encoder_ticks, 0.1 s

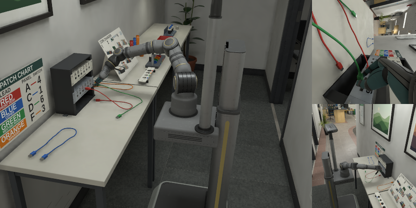R joints 70 62 66 82 -4 47 -132, 582 -129 99, 64 0 -77, 0 100 0, 2, tips 13 30 105, 13 52 105, 6 38 53. Torso joints 492. Base. Camera -102 1437 797, 19 -88 -44, -98 -22 2
2848,2754,2802,2985,2002,2586,549,2,13,30,105,13,52,105,6,38,53,492,0,0,2048

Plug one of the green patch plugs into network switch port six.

2814,2767,2792,2939,1997,2599,556,0,14,38,103,14,44,103,6,38,53,492,0,0,2048
